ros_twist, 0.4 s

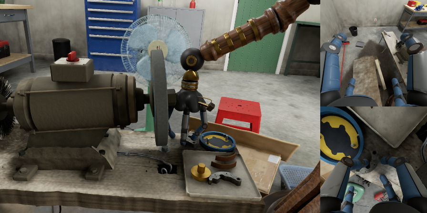R 249 -533 21, 6 8 -99, 82 -57 0, 56, tips 0 -34 180, 41 1 183, 0 42 179, -116 0 177. L 641 195 726, 66 -56 -50, -13 -74 66, 195, tips 0 110 179, 110 0 179, 0 -110 179, -110 0 179. Base. Camera 697 120 460, -42 -82 -38, -90 44 6

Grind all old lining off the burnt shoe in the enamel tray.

right_twist: {linear: {x: 0.000, y: 0.000, z: 0.000}, angular: {x: 0.00, y: 0.00, z: 0.00}}
right_gripper: {position: 0.055}
right_thumb: {thumb_x: 0.000, thumb_y: 0.009, thumb_z: -0.003}
right_index: {index_x: 0.008, index_y: -0.003, index_z: -0.002}
right_middle: {middle_x: 0.000, middle_y: 0.000, middle_z: 0.000}
right_ring: {ring_x: 0.000, ring_y: 0.000, ring_z: 0.000}
left_twist: {linear: {x: 0.000, y: 0.000, z: 0.000}, angular: {x: 0.00, y: 0.00, z: 0.00}}
left_gripper: {position: 0.195}
left_thumb: {thumb_x: 0.000, thumb_y: 0.000, thumb_z: 0.000}
left_index: {index_x: 0.000, index_y: 0.000, index_z: 0.000}
left_middle: {middle_x: 0.000, middle_y: 0.000, middle_z: 0.000}
left_ring: {ring_x: 0.000, ring_y: 0.000, ring_z: 0.000}
cmd_vel: {linear: {x: 0.000, y: 0.000}, angular: {z: 0.000}}
